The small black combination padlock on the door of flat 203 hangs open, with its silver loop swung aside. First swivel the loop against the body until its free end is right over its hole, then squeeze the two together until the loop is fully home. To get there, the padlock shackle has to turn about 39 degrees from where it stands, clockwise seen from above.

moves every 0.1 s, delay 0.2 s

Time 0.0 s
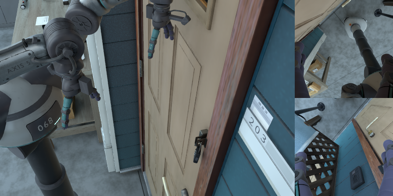C545 R461611349500600500551500586083t500450596i508549597m492549597e411585331 L505601396500600500449500414083t500550596i508451597m492451597e458585409

hold
R503503500504503499500t500504500i500496500m500496500
R509509500509507496500t500507500i500493500m500493500
R515515501514510494500t500510500i500490500m500490500
R520520501517512493500t500510500i500490500m500490500
R523523502518513491500t500511502i500492502m500492502
R524525502517513490500t500496500i500501500m500501500
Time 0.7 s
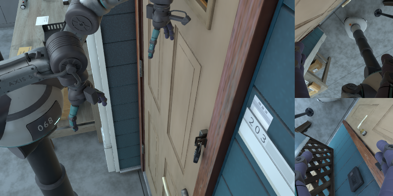C545 R467617350509598518561480576067t500460596i508539597m492539597e412587326 L505601396500600500449500414083t500550596i508451597m492451597e458585408

R524525502517512490500t500497499i500499499m500499499
R524525502517511489500t500499499
R525525502518510489500t500504499
R526525502518510489500t500517499i500489500m500489500
R526525502518510489500t500531495i500477498m500477498
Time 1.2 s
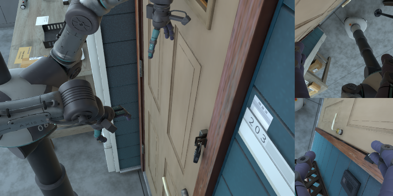C545 R481631352533584544569447550062t500462596i508535597m492535597e414594316 L505601396500600500449500414083t500550596i508451597m492451597e458585408

R526525504518510490500t500501500i500499500m500499500
R525525505519511491500t500487500i500510500m500510500
R524525506520512492500
R523524505520513493500
R521524505519514494500
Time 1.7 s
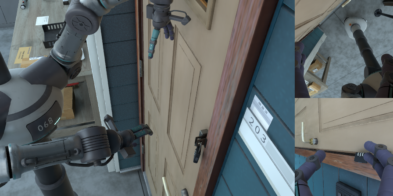C545 R495644354556557560564424513054t500467596i508533597m492533597e421607308 L505601396500600500449500414083t500550596i508451597m492451597e458585408

R519521505519515494500i500501500m500501500
R516519504518517495500
R514516503518518496500
R513514503517518496500
R512512502517519497500
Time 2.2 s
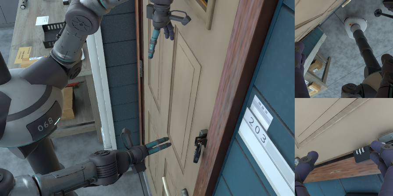C545 R506655356577530555554422468060t500464596i508535597m492535597e427625304 L505601396500600500449500414083t500550596i508451597m492451597e458585408

R510510502517519497500
R509508503517519497500
R508506502516520498500
R508505502516520498500
R507504501516520498500
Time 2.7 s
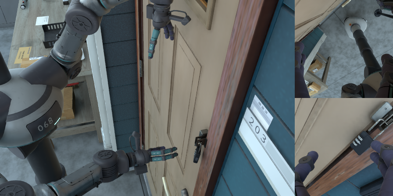C545 R511660357594512531531436430060t500464596i508536597m492536597e432639308 L505601396500600500449500414083t500550596i508451597m492451597e458585408

R507503501516520499500
R507502501516520499500
R506502500515520499500
R506501500515520500500
R505500501513518500500
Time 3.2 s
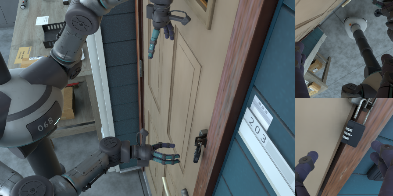C545 R515662357600506497499460408060t500464596i508536597m492536597e437648317 L505601396500600500449500414083t500550596i508451597m492451597e458585408

R504501501510515500500
R502500501506509500500
hold
hold
R501500500500500500500t500501500
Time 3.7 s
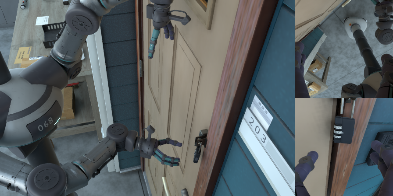C545 R517662357597509476479475405060t500464596i508536597m492536597e439650325 L505601396500600500449500414083t500550596i508451597m492451597e458585408

R508501498t500504500i500497500m500497500
R516502496t500505500i500496500m500496500
R519502495i500496500m500496500
R518502495i500496500m500496500
R515501496i500495500m500495500
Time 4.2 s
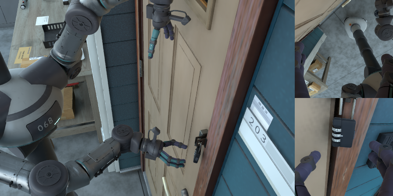C545 R523663355597509476479475405053t500468596i508532597m492532597e441650329 L505601396500600500449500414083t500550596i508451597m492451597e458585408

R511501497t500502500
R507500498i500495500m500495500
R505500499t500503500i500495500m500495500
Rt500503500i500495500m500495500
Rt500504500i500495500m500495500
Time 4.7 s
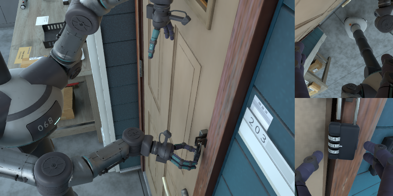C545 R529663354597509476479475405044t500471596i508526597m492526597e442650333 L505601396500600500449500414083t500550596i508451597m492451597e458585408

Rt500505500i500495500m500495500
Rt500505500i500495500m500495500
Rt500505500i500495500m500495500
Rt500505500i500495500m500495500
Rt500503500i500499500m500494500
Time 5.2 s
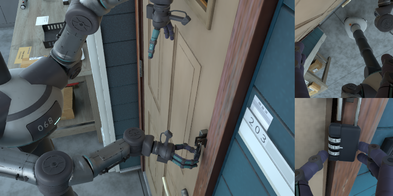C545 R529663354597509476479475405031t500477596i508519597m492519597e442650334 L505601396500600500449500414083t500550596i508451597m492451597e458585408

Rt500499500m500494500
Rt500507498i500493498m500494498
Rt500524490i500481493m500484493
Rt500536479i500472486m500475486
Rt500537474i500470483m500471483
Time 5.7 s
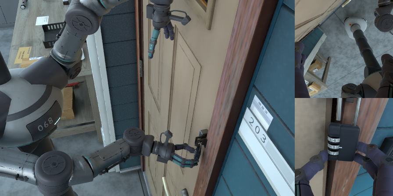C545 R529663354597509476479475405026t500479596i508517597m492515597e442650334 L505601396500600500449500414083t500550596i508451597m492451597e458585408

Rt500535475i500469483m500470482
R500499500501496499500
R500499500501492498500t500534476i500468482
R499498499501488498500
R499497499502486498500
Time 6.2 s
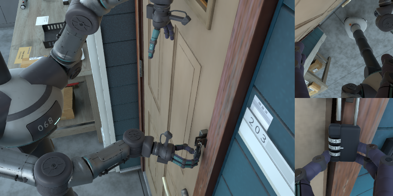C545 R529663354598507482484476404024t500481595i508517597m492515597e441650331 L505601396500600500449500414083t500550596i508451597m492451597e458585408

R499497499502486498500
R499498499502486497500
R499499499502485497500
R498500499502485498500
R498500499502486498500
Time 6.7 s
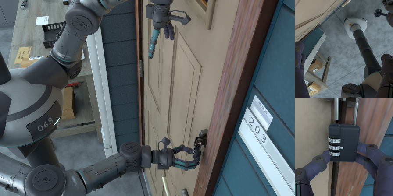C545 R529662354600503508509480402024t500481595i508517597m492515597e439650323 L505601396500600500449500414083t500550596i508451597m492451597e458585408

R498499499502486498500
R498499499501489498500
R498500499500492498500
R498500499500496499500
hold
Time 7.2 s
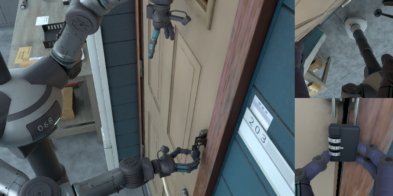C545 R528662353595500530530482406024t500481595i508517597m492515597e436656320 L505601396500600500449500414083t500550596i508451597m492451597e458585408

hold
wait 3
R499499501
hold
hold
R502498502502505500500
